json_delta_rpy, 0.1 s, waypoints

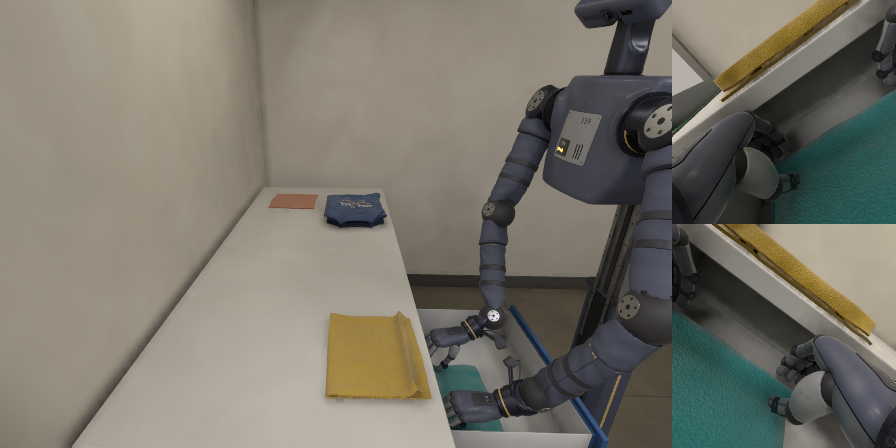R 406 50 698, 36 11 -93, 93 6 37, 26, tips 15 27 125, 21 68 125, 4 68 126, -12 68 122, -27 70 109. L 412 233 697, 36 -13 -92, -92 8 -37, 27, tips 15 -26 125, 21 -68 125, 4 -67 125, -12 -68 121, -28 -70 109. Base. Camera 687 900 1487, 0 -93 -38, -100 0 0

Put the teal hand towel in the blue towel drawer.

{"right": {"position": {"x": 0.1, "y": 0.1, "z": 1.9}, "rotation": {"roll": 0.0, "pitch": 0.5, "yaw": -0.1}, "grip": 0.40, "thumb": {"thumb_x": 0.0, "thumb_y": -7.0, "thumb_z": 0.0}, "index": {"index_x": 0.0, "index_y": 5.0, "index_z": 1.0}, "middle": {"middle_x": 0.0, "middle_y": 5.0, "middle_z": 0.0}, "ring": {"ring_x": 0.0, "ring_y": 5.0, "ring_z": 0.0}, "little": {"little_x": 0.0, "little_y": 5.0, "little_z": 0.0}}, "left": {"position": {"x": -0.1, "y": 1.1, "z": 1.9}, "rotation": {"roll": 0.0, "pitch": 0.6, "yaw": 0.1}, "grip": 0.39, "thumb": {"thumb_x": 0.0, "thumb_y": 6.0, "thumb_z": 0.0}, "index": {"index_x": 0.0, "index_y": -4.0, "index_z": 0.0}, "middle": {"middle_x": 0.0, "middle_y": -5.0, "middle_z": 0.0}, "ring": {"ring_x": 0.0, "ring_y": -5.0, "ring_z": 0.0}, "little": {"little_x": 0.0, "little_y": -5.0, "little_z": 0.0}}, "base": {"forward": -0.1, "left": 0.0, "turn_left": 0.0}}
